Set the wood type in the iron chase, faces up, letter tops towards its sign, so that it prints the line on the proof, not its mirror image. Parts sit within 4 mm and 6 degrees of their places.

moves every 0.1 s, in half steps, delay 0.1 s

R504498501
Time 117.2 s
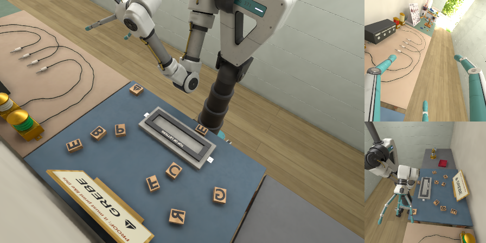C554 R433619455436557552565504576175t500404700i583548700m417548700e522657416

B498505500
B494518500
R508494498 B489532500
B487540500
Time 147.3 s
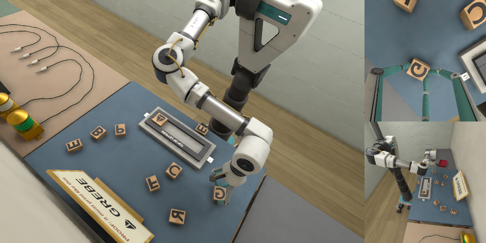C554 R559689305500600500518500598039t500447701i510508700m490508700e501604376

hold
hold
R502482499
R501464502
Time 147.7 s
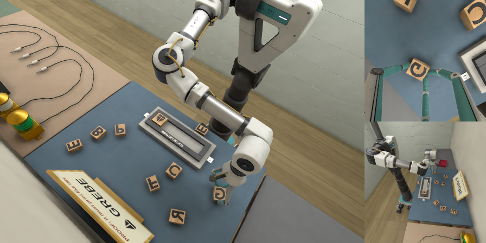C554 R559688305500600500518500598038t500447701i510507700m491507699e501604376

R495438510500506500500
R486420523500516500500
R474420544500538500500
R467434561500562500500
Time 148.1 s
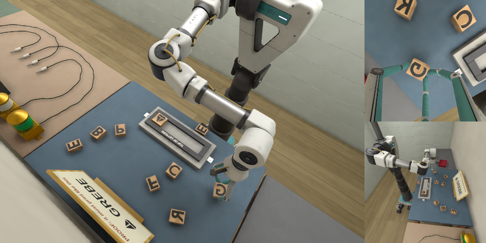C554 R557679307500600499523501597038t500446701i510507700m491507699e498601377

R464458564498580501500
R467476561498588501500
R472490551498592501500
R476496543498594501500
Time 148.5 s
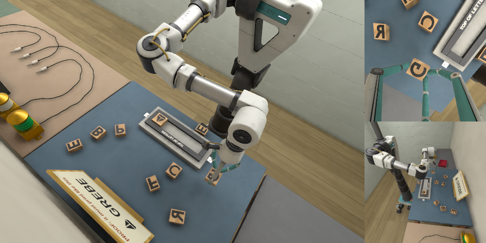C554 R551672317499600498562502579038t500446701i510507700m491507699e489601384

R474498538498594501500
R474498536498594501500
R471498534496594501500
R469498535496594499500
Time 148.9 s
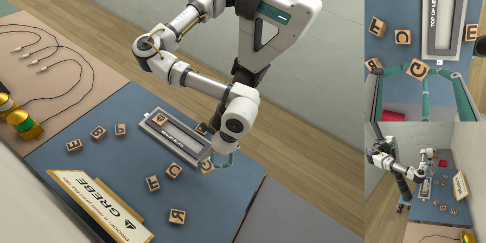C554 R547672323498600497593502537038t500446701i510507700m491507699e485606390

R467500536496594499500
R465498534496594499500
R463498535496594499500e477524547
R460498534495594497500e468500544
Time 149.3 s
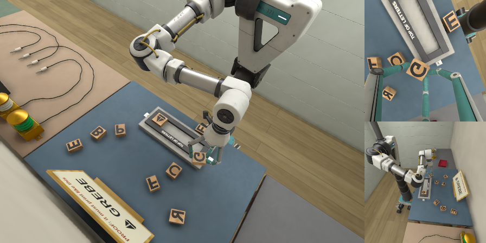C554 R541672329497600496599502485038t500446701i510507700m491507699e481611398

R458498534495594497500e464496547
R457498537495594497500e468504552
R455498537495594497500e472512557
R454496540495594497500e464496558
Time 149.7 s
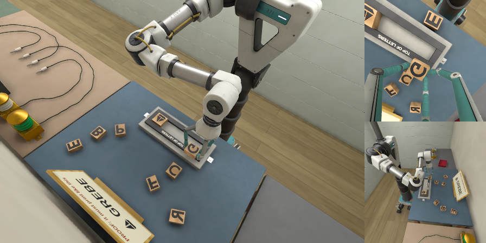C554 R533672335496600494578499438038t500446701i510507700m491507699e476612405

R450496541494594495500e464494560
R451496543492594496500e468502565
R449496545492594496500
R448496548492594496500
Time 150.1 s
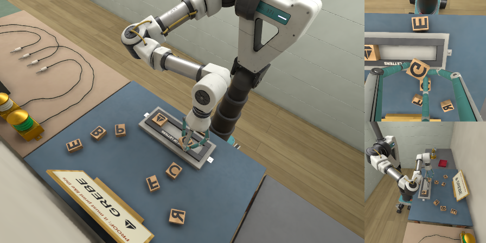C554 R525672341495600493536495407038t500446701i510507700m491507699e471612415

R447496550492594496500
R444498555492594494500
R439498567492594494500
R432500578492590494500
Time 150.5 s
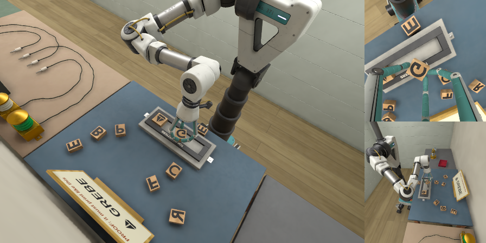C554 R516671349494599491484490402038t500446701i510507700m491507699e468616427

R432502584494576495500
R437506581495558497500
R453512563497536499500
R471516541
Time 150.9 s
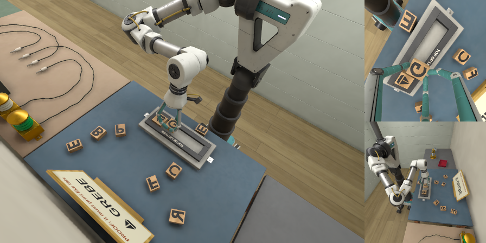C554 R505672362493599490446488417038t500446701i510507700m491507699e466618445

R488514521
hold
R501504502
hold
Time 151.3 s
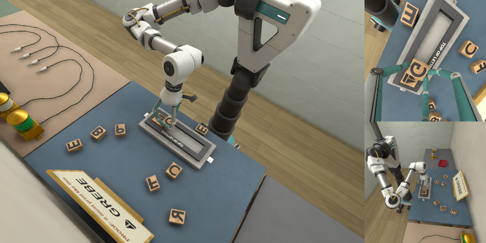C554 R502675366493599490442488420038t500446701i510507700m491507699e465618453

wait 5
R504496499
hold
hold
R504510499499502498500
R503522501499504498500e500500515
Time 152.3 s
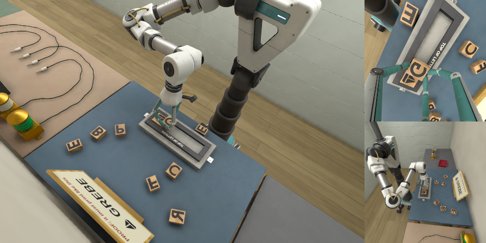C554 R502675366493599490442488420038t500446701i510507700m491507699e465618452

R503526501
R503522501499502498500
R503514503501500497500
R505510503505500496500
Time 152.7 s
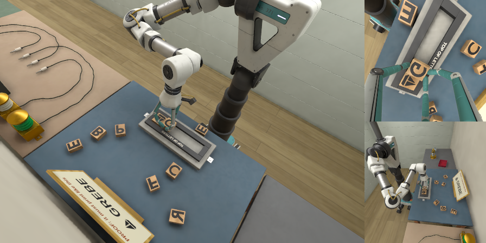C554 R502678366494599490440488421038t500446701i510507700m491507699e466618454

R502508499510500493500
R498508494515500489500
R494510495515500489500
R493514498512500492500
